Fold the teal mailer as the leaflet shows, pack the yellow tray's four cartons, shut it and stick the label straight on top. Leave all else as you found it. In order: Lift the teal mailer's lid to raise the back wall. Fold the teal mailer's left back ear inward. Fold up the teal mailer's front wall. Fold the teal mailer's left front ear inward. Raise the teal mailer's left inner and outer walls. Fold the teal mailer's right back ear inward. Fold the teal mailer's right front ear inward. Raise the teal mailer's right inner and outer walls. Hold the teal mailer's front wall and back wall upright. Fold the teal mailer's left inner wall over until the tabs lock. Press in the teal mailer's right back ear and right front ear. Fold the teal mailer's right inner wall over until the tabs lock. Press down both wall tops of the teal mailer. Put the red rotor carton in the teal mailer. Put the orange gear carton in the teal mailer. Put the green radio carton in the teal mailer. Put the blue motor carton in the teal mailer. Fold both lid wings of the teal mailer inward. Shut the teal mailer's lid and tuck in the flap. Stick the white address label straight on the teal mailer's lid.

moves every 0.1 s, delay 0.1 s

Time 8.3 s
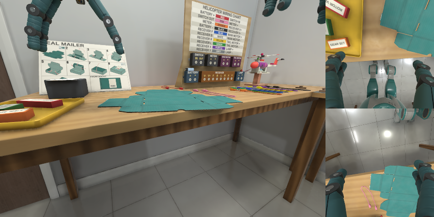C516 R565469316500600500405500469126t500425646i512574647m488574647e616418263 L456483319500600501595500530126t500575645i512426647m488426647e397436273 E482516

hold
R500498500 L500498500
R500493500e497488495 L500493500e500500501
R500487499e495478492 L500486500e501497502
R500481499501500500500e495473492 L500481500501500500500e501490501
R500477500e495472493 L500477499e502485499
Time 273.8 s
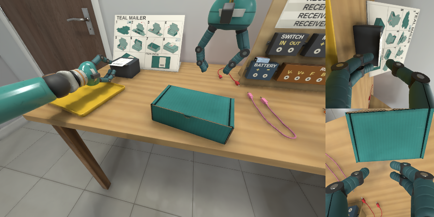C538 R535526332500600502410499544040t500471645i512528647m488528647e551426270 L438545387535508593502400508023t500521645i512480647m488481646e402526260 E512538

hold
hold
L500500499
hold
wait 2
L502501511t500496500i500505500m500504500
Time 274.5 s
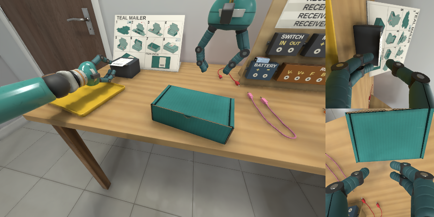C538 R535526332500600502410499544040t500471645i512528647m488528647e551426270 L438545386535509593502400508023t500521645i512480647m488481646e401526260 E512538

L505502522
L508502526m500504500
L507503523t500494498i500505498m500505498
L504502514500500501500t500499500i500501500m500501500
Lt500494498i500505498m500505498
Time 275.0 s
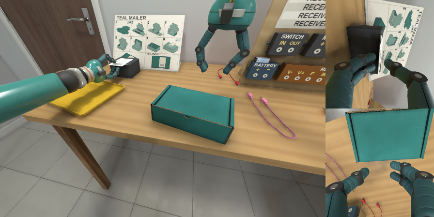C538 R535526332500600502410499544040t500471645i512528647m488528647e551426270 L441546396535509593502400508014t500516645i512485646m488485646e411523269 E512538

Lt500490496i500509497m500508497
Lt500499500i500501500m500501500
Lt500501503i500500502m500500502
Lt500507504i500500503m500499503
Lt500505502m500502502
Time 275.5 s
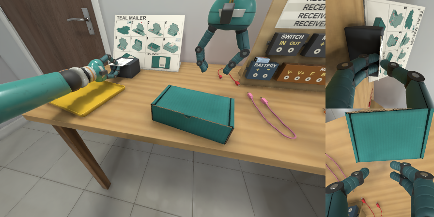C538 R535526332500600502410499543040t500471645i512528647m488528647e551426270 L441546397535509593503400508006t500512645i512489646m488488646e412522270 E512538

Lt500503500i500505500m500504500
Li500506500m500505500
Lm500506500
Lt500495499i500502499m500502499
Lt500497500i500501500m500503500
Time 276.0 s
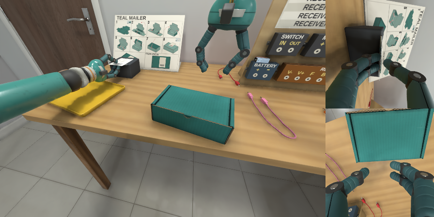C538 R535526332500600502410499544040t500471645i512528647m488528647e551426270 L441546397535509593503400508005t500516645i512495647m488493647e412522270 E512538

Lt500495500i500501500
Lt500496500
Lt500496500
Lt500497499i500504498m500503498
Lt500492496i500509496m500508496
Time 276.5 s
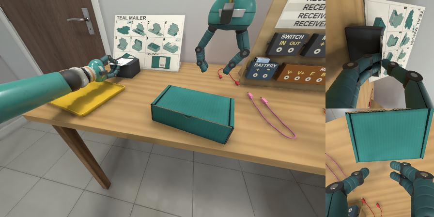C538 R535526332500600502410499544040t500471645i512528647m488528647e551426270 L441546397535509593503400508000t500511646i512495647m488495647e412522270 E512538

Lt500487493i500513494m500513494
L500498500t500486492i500513493
L500496500t500486493i500513494m500512495
L499491500i500512494
L499487499
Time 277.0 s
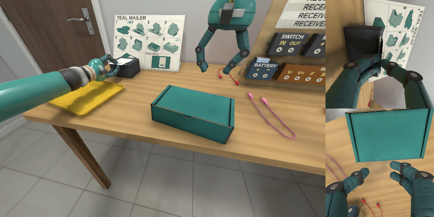C538 R535526332500600502410499544040t500471645i512528647m488528647e551426270 L441545397535509593503400508000t500510645i512497646m488497646e411522270 E512538

L500482498
L503478497
L509472494
L513471491
L509482494
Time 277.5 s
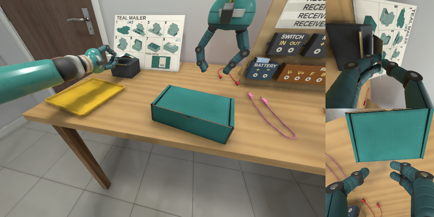C538 R535526332500600502410499544040t500471645i512528647m488528647e551426270 L443534396535509593503400508000t500510645i512498646m488498646e402517270 E512538

L503494498
hold
L500499500500501499500
hold
L500500500500500500500
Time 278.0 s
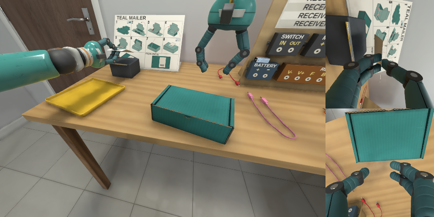C538 R535526332500600502410499544040t500471645i512528647m488528647e551426270 L445529394535508593502400508000t500510645i512498646m488498646e397514270 E512538

hold
L503500498
L516499483499501501500
L531499467498502501500
L538499459498502500500
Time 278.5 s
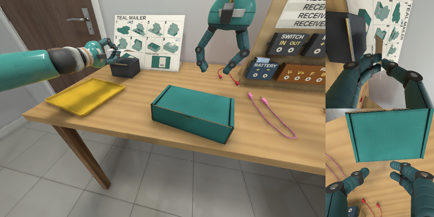C538 R535526332500600502410499544040t500471645i512528647m488528647e551426270 L448529391536509593503400509000t500510645i512498646m488498646e396514269 E512538

L539499458498502500500e493506488
L539499459498502501500
L540499459499503501500
L539498460499503501500
L538499460498503501500
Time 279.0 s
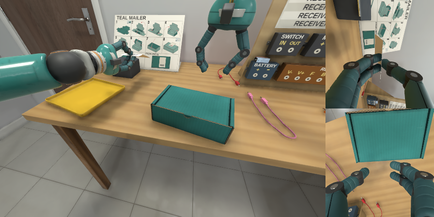C538 R535526332500600502410499544040t500471645i512528647m488528647e551426270 L471528367539513591505401512000t500510645i512498646m488498646e392517264 E512538

L538499459
L537501457498502500500
L536501457498503501500
L535502456498504501500
L534503457498503501500
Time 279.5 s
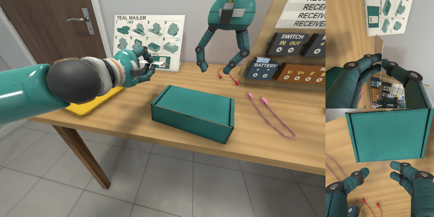C538 R535526332500600502410499544040t500471645i512528647m488528647e551426270 L491528344543517589507401515000t500510645i512498646m488498646e399523261 E512538

L534503456498503501500
L535502456498503500500e524520488
L534503458498503500500
L532503467
L530502477
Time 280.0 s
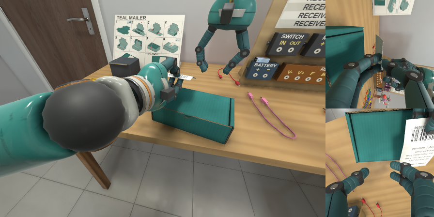C538 R535526332500600502410499543040t500471645i512528647m488528647e551426270 L510530320548520586508402519000t500510645i512498646m488498646e412533255 E512538

L529503484
L526503487
L516502492
hold
hold
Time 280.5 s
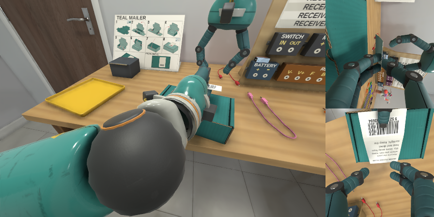C538 R535526332500600502410499544040t500471645i512528647m488528647e551426270 L522531313548520586508402519000t500510645i512498646m488498646e422536254 E512538

hold
hold
hold
R498505501 L500505501499500501500
R496509502 L499510502498501501500
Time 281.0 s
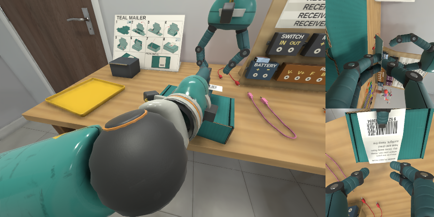C538 R535526332500600502410499544040t500471645i512528647m488528647e551426270 L522531313548521585508402519000t500510645i512498646m488498646e422536254 E512538

R494511502e501511504 L499511502498501501500
R494510502500499500500e503511504 L498511502498500501500
R495510502e502511504 L499511501498500501500
R495511501500499500500e501511504 L499511501498501501500
R497506501 L499506501
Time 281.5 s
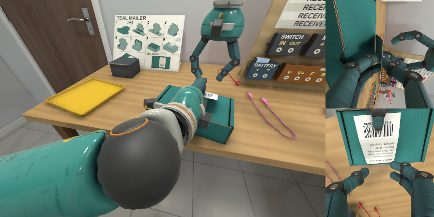C538 R532533333500600502409499542040t500471645i512528647m488528647e551433273 L522538314548525584511403523000t500510645i512498646m488498646e420536253 E512538

hold
hold
hold
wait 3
R500499500
hold
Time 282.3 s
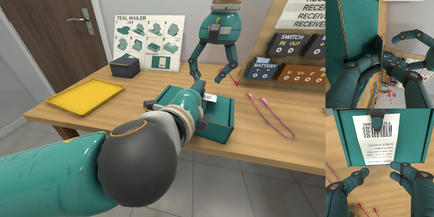C538 R531533333500600502409499542040t500471645i512528647m488528647e551433273 L521539314549525584511403523000t500510645i512498646m488498646e420536253 E512538

hold
hold
R499511497 L500500500499500501500
R498522494e505512504 L500500499497500502500
R497523493e509515506
R498517496500500500500e508513504
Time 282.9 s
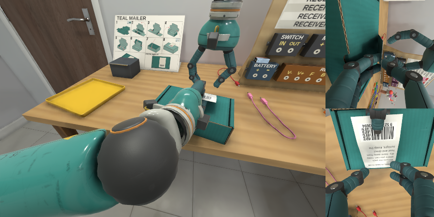C538 R531538332500600502409499542040t500471645i512528647m488528647e552436274 L521539314548528583513404525000t500510645i512498646m488498646e420536254 E512538

R499513498e504511503
R500510500e503510502 L500499500
R500510500e503509502
R500509500e503508502
Re502507502
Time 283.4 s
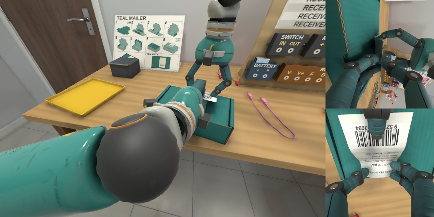C538 R530545331500600502409499542041t500470645i512528647m488528647e555441275 L521539314548528583513404525000t500510645i512497646m488497646e420536254 E512538

R501507499
hold
hold
Rt500502501 Lt500493497i500506498m500506498
Rt500501500 Lt500499500i500501500m500501500
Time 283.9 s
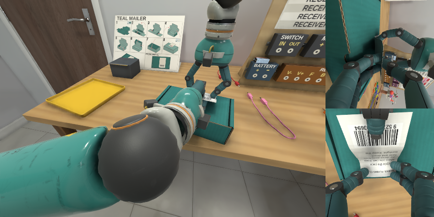C538 R530545331500600502409499542041t500470645i512528647m488528646e556442275 L521540314548529583513404526000t500510645i512497646m488497646e420536255 E512538

Rt500504499i500496499m500497499 Lt500501500i500499500m500499500
Rt500507499i500494499m500494499 Lt500503499i500498499m500497499
Rt500507499i500494499m500494499 Lt500504499i500497499m500496499
Lt500507500i500490499m500489499
Ri500499500m500499500 Lt500505500i500490499m500489499
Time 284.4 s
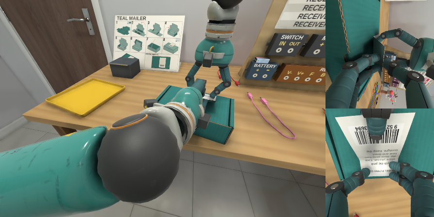C538 R530545331500600502409499542033t500474644i512524646m488524646e556442275 L521539314548528583513404525003t500514645i512493647m488493647e420536254 E512538

Rt500501500i500501500m500501500 Lt500501501i500490500m500489500
Rt500499501i500502501m500502501 Lm500492500
Rt500498501i500503501m500503501 Li500498500
Rt500497501 Li500502500
Rm500503501 Lm500497501
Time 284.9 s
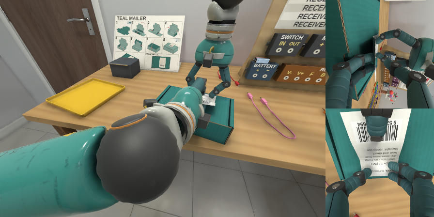C538 R530546331500600502409499542031t500476644i512524646m488524646e556442275 L521539314548528583513404525016t500516646i512482646m488483645e420536255 E512538

Ri500503501 Lm500498501
Rt500497501 Li500502500m500498502
Li500503500
Rm500504501 Lm500499502
Ri500504501 Lm500499501
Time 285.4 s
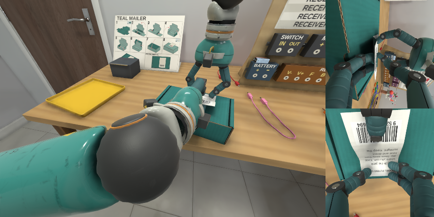C538 R530546331500600502409499542031t500475644i512524646m488524646e556442275 L521539314548528583513404526015t500516646i512484647m488484646e420536255 E512538

hold
Rt500496501 Lm500501500
hold
R500505499499500500500
L500500502m500501500
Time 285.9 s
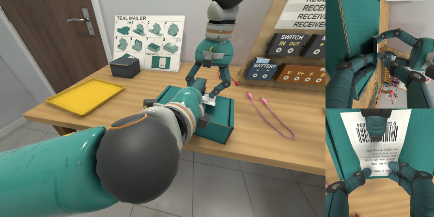C538 R530546331500600502409499542032t500475644i512525646m488525646e556442275 L521539314548528583513404525014t500516646i512486647m488484647e420536254 E512538

R500505499 Lm500501499
hold
Li500499500
hold
L499500499
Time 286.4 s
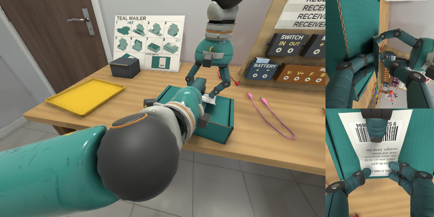C538 R530546331500600502409499542033t500475644i512525646m488525646e556442275 L521539314548528583513404525013t500516646i512486647m488485647e420536255 E512538

L496499492
L491498485
L484497486
L478497491
L471495501
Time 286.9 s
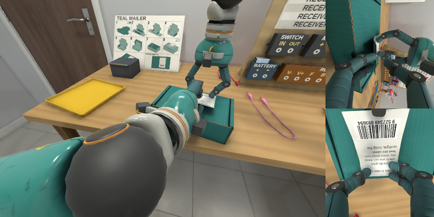C538 R530546331500600502409499542033t500475644i512525646m488525646e556442275 L516538309548528583513404525014t500516646i512485647m488485646e414536251 E512538

L465494509499499499500
L462492515500498499500
L460491518500497500500
L459490520500497500500
L459490520500497500500
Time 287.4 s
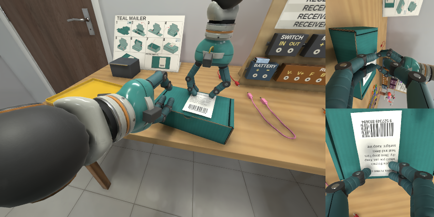C538 R530546331500600502409499542033t500475644i512525646m488525646e556442275 L496533315546528584511404526014t500516646i512485647m488485646e395527251 E512538

L460490520500497500500e468479498
L462491519500497500500e471479497
L477494511e482486498
hold
L500500501
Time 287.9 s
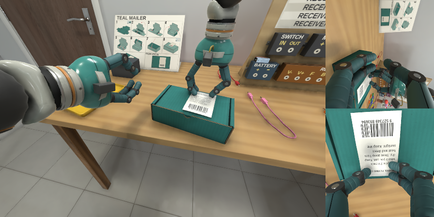C538 R530545331500600502409499542033t500474644i512525646m488525646e556442275 L479529323542528586510404526014t500516646i512485647m488485646e383518250 E512538

hold
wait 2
L501501500
L501502500
hold
hold
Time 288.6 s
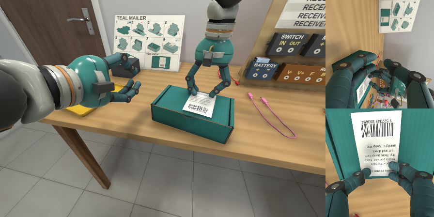C538 R530545331500600502409499542033t500474644i512525646m488525646e556442275 L479529323542528586510404526014t500516646i512485647m488485646e383518250 E512538

hold
R500493499
R499484496t500496501i500504501m500504501
R492486484t500497500i500503500m500503500
R486499471t500497500i500503500m500503500
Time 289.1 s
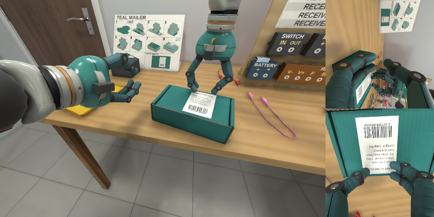C538 R530541329500600502409499542039t500471645i512528647m488528646e556438274 L479529323542528586510404526014t500516646i512485647m488485646e383518250 E512538

R489511477i500502500 L499501499
R496517490
R500515498
R500509500
hold
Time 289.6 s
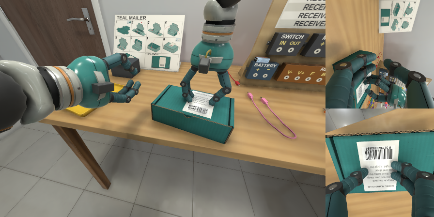C538 R526545322500600502409499542043t500469645i512529646m488529646e553435274 L479529323542528586510404526014t500516646i512485647m488485646e383518250 E512538

Rt500500501
hold
Rm500501501
R500504499t500498501i500504501m500503501
R500494499t500497501m500504501
R499485497i500504501
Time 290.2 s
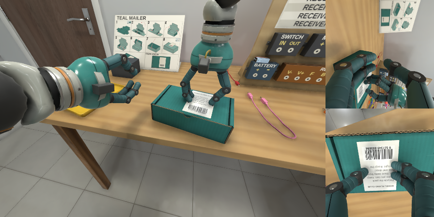C538 R526545321500600501409500542046t500468646i512531647m488531647e554435274 L479529323542528586510404527014t500516646i512485647m488485646e383518250 E512538

R494486486i500502500
R488498474i500500499m500500499
R490511479t500500499
R496517492m500499500
R500515499
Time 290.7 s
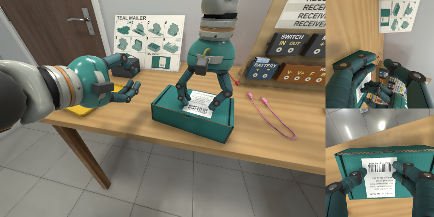C538 R522544313500600502409499542049t500466646i512532646m488532646e551429272 L479529323542528586510404526014t500516646i512485647m488485646e383518250 E512538

R500508500
hold
hold
hold
Rt500504500i500497500m500497500
R501504499t500506500i500496500m500496500 Lt500504500i500496500m500496500
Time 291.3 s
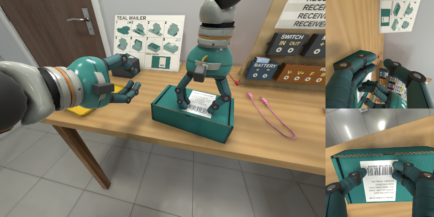C538 R522546314500600502409499542049t500466645i512532646m488532646e550430272 L479529323542528586510404526014t500516646i512485647m488485646e383518250 E512538

R501496499t500504500i500498500m500498500 L497498502t500512500i500487500m500488500
R501486498t500500501i500502500m500501500 L494497504t500518500i500482500m500482500
R506473495t500495500i500505500m500505500 L492496504
R514469488 L492497503m500491500
R525476479 L492498503
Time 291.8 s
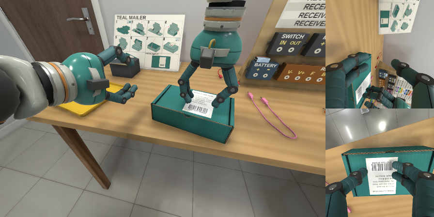C538 R525536311500600502409499542050t500466645i512533646m488533646e554422268 L476528324542528586510404526048t500533646i512468647m488468647e380515250 E512538

R534485472t500498500 L492498504
R537489469 L493498504
R537488468 L493497503
R537488468e527478478
R534490471e532485479
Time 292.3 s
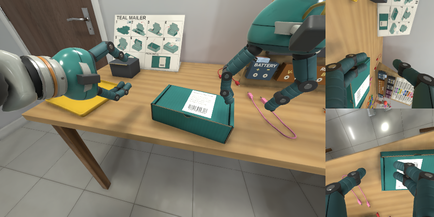C538 R545528294500600502409499542053t500464645i512534646m488534646e567408257 L472526326542528586510404526050t500534646i512467647m488467647e377512250 E512538

R521495482e523493487 L500501500
Re509499496
R500501500
hold
hold
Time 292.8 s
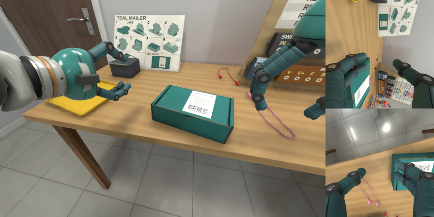C538 R550527289500600502409499542053t500464645i512534646m488534646e573406254 L472527326542528586510404526050t500534646i512467647m488467647e377512250 E512538

hold
R500501500
hold
hold
L501500499
hold
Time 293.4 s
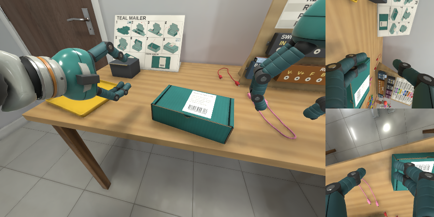C538 R550527289500600502409499542053t500464645i512534646m488534646e573406254 L472527326542528586510404526050t500534646i512467647m488467647e377512250 E512538

hold
hold
hold
hold
hold
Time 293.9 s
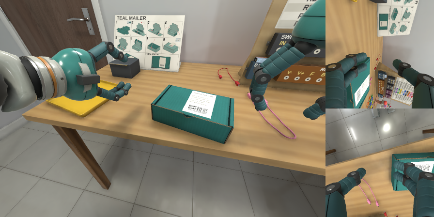C538 R550527289500600502409499542053t500464645i512534646m488534646e573406254 L472527326542528586510404526050t500534646i512467647m488467647e377512250 E512538

hold
hold
hold
hold
hold
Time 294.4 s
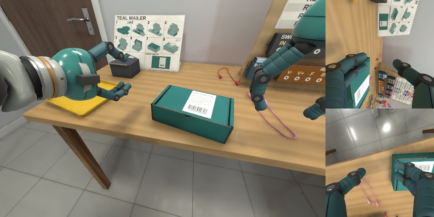C538 R550527289500600502409499542053t500464645i512534646m488534646e573406254 L472527326542528586510404526050t500534646i512467647m488467647e377512250 E512538

done
